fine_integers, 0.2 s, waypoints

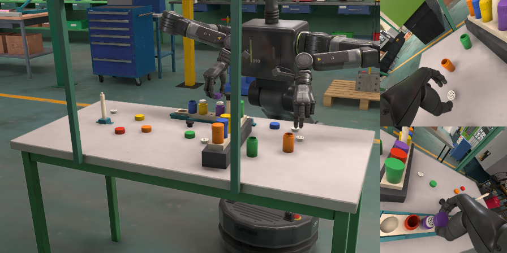R 394 -69 117, 0 -1 -100, 96 -28 0, 32, tips 16 20 125, 24 67 125, 6 68 125, -10 43 56, -22 42 51. L 425 311 73, -1 0 -100, -90 -44 1, 46, tips 15 -16 124, 24 -77 125, 6 -77 125, -10 -40 66, -22 -39 60. Base. Camera 1934 921 632, -76 -56 -34, -58 81 -3
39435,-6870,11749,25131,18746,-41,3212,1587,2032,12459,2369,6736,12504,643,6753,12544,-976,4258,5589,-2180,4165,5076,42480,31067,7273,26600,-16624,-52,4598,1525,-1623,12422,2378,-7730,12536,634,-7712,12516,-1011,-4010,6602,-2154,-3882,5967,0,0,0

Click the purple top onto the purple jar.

39323,-5580,11252,24714,19288,-61,1643,1703,4091,11928,2256,5757,12316,619,5655,12139,-977,4108,5702,-2113,4079,5152,42634,32230,5235,26460,-16827,44,4622,1537,-1631,12424,2399,-7671,12534,561,-7646,12546,-1016,-3999,6598,-2072,-3892,5965,24,4,0
